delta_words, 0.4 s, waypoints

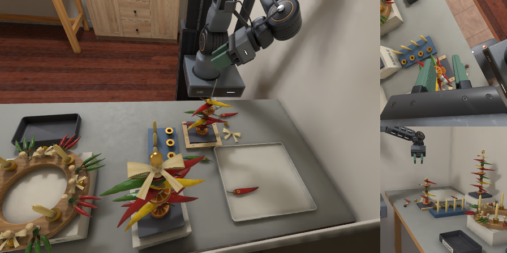R 121 279 484, -69 71 10, 15 1 99, 32. Base. Camera 1392, 10 78 61, 99 -13 0

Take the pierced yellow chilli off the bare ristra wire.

R left 6 up 8 near 53 ccw 1
